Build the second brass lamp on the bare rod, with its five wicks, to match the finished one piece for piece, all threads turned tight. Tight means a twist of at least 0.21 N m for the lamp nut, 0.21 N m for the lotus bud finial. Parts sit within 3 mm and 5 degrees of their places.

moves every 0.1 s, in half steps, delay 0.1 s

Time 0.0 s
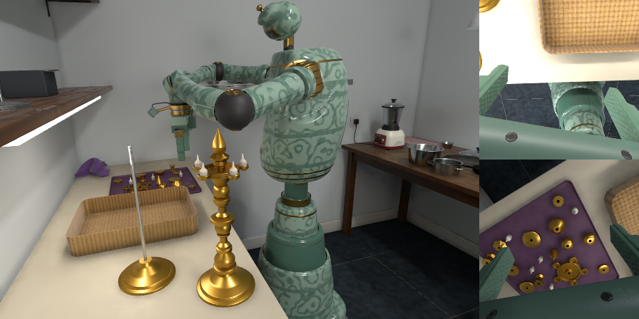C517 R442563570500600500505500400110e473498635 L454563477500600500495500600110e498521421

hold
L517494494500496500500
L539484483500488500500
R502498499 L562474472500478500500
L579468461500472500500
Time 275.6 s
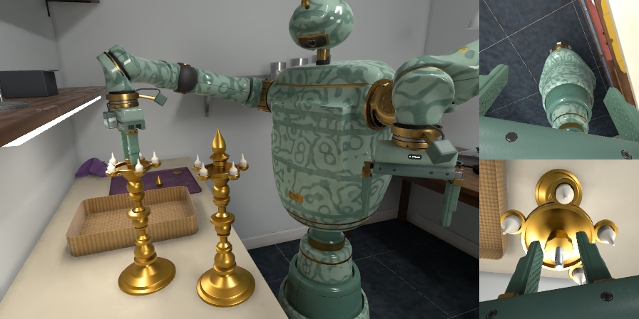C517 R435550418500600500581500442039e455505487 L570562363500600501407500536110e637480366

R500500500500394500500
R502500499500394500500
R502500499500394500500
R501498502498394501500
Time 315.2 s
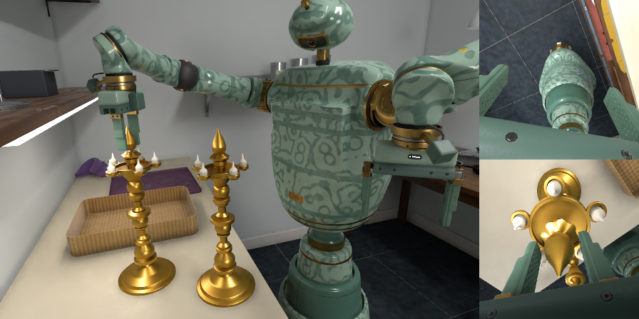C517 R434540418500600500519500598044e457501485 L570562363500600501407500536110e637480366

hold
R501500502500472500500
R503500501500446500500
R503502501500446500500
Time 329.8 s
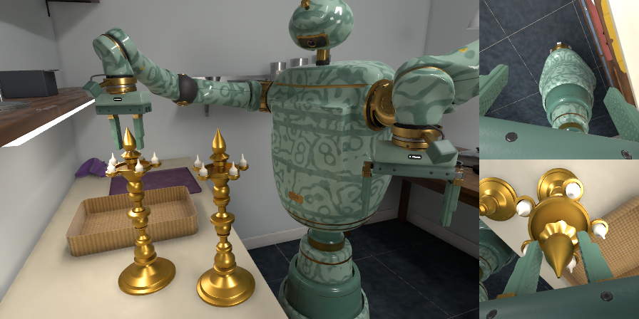C517 R435541418500600501400500506041e456512482 L570562363500600501407500536110e637480366

R500500500
R500500500500500500460
hold
hold
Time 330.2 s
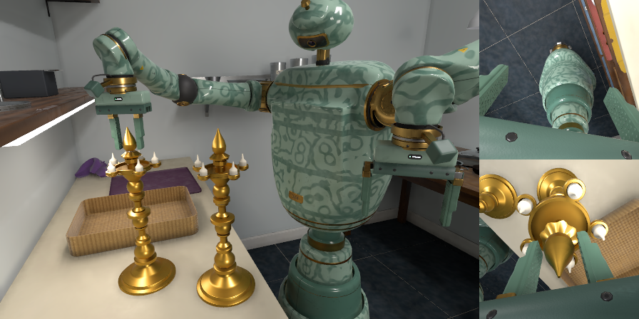C517 R435541418500600501400500505031e456512482 L570562363500600501407500536110e636480366

hold
R501500502500524500500
R501500502500566500500
R501500502500596500500
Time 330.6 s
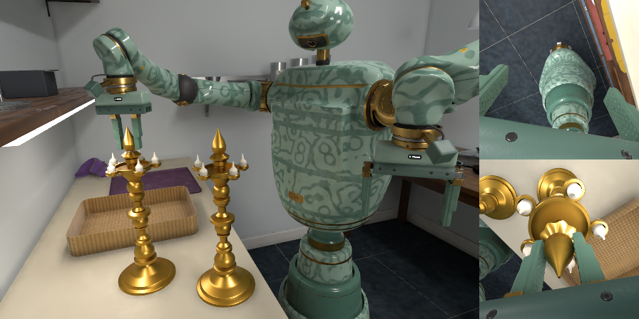C517 R435541418500600501402500518031e456511483 L570562363500600501407500536110e636480366

R501500502500606500500
R501500502500606500500
R501500502500606500500
R501500502500606500500
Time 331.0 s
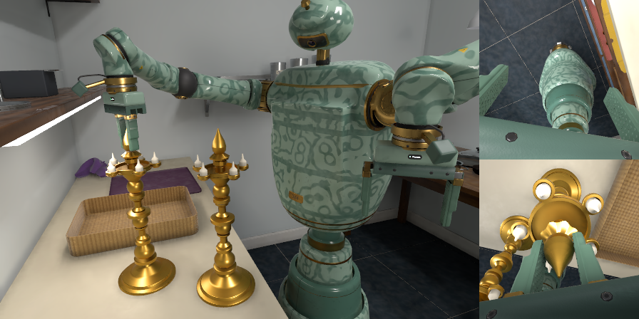C517 R435541418500600500442500581031e456505484 L570562363500600501407500536110e636480366

R501500502500606500500
R501500502500606500500
R503500501502606499500
R503500501502606499500
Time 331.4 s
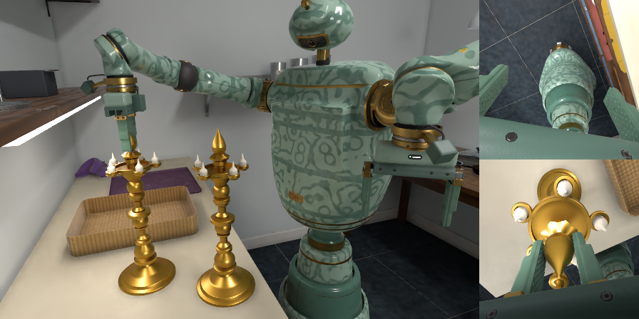C517 R435541418500600500516500599031e457500485 L570562363500600501407500536110e636480366

R501500502502606499500
R501502502502606499500e511472502
R501502502502606499500
R501502502502608499500e508484499
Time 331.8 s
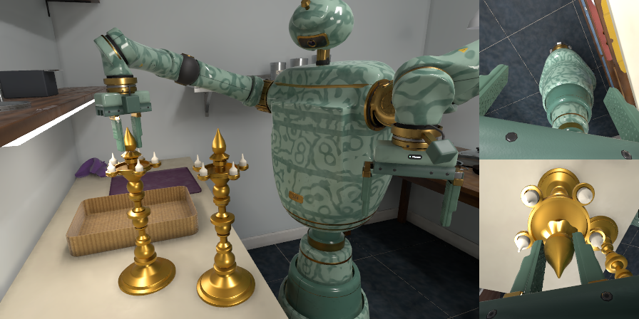C517 R435541418500600500587500550031e459494486 L570562363500600500407500536110e636480366

R501502502502606499500e503498501
R501502502500606500500
R501502502500606500500e501498502
R503502501500606500500e497504499
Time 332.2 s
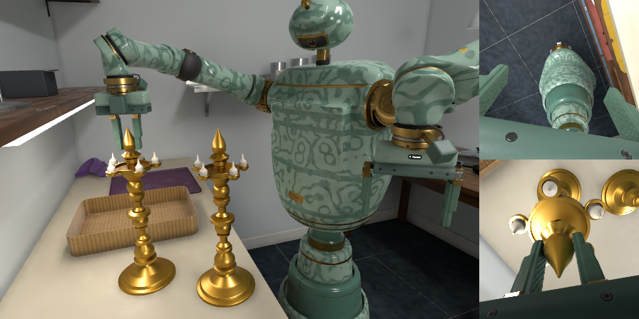C517 R435541418500600500597500474031e460493486 L570562363500600501407500536110e636480366

R501502502500606500500e497506503
R501502502500606500500e497504499
R501502502500606500500e498504501
R503502501499608498500
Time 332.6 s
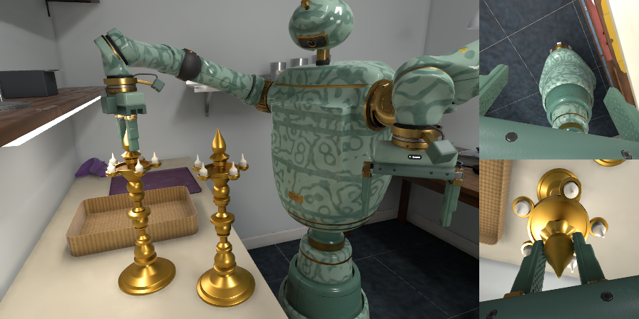C517 R434542418499600500558500419031e460494486 L570562363500600501407500536110e636480367

R503502501499606498500e500498500
R503502501500606500500e498502501
R501502502500606500500e496506501
R503502501500606500500
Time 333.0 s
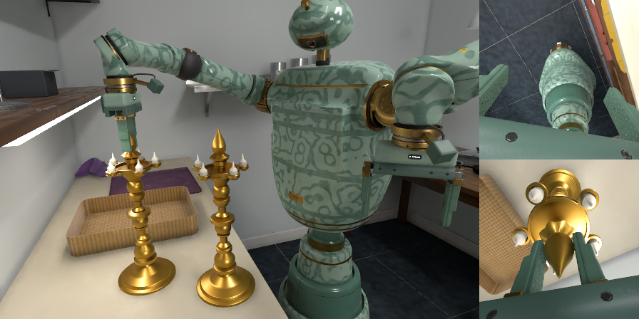C517 R434542418500600500484500401031e460493486 L570562363500600500407500536110e636480366

R503502501500606500500
R503502501500582500500
R501502502500542500500
hold
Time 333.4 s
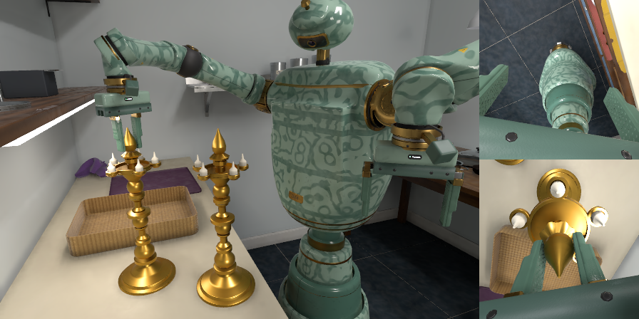C517 R434542418500600500426500433031e461490485 L570562363500600501407500536110e636480366

hold
R501500502500500500500
hold
hold
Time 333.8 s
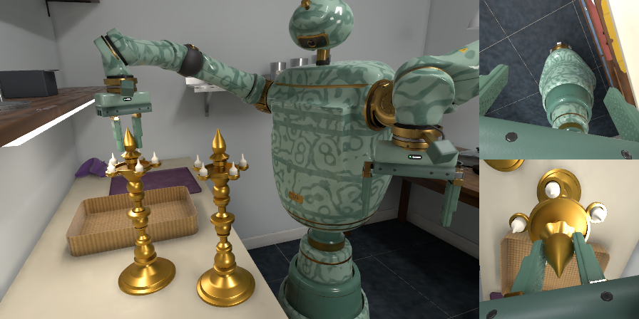C517 R434542418500600500425500434031e461490485 L570562363500600501407500536110e637480366

hold
R501498502500500500500
hold
hold
hold
R501498502500500500510
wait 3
